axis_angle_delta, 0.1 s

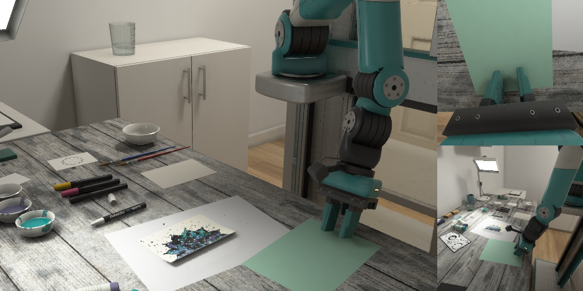R 501 228 19, 37 4 -93, 11 -99 0, 26. Camera 1174 655 469, -62 -70 -36, -75 67 1

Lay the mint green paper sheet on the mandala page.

position: 0.0 0.0 -0.3; rotation: -0.51 -0.86 0.00 0.5; gripper: 1.6
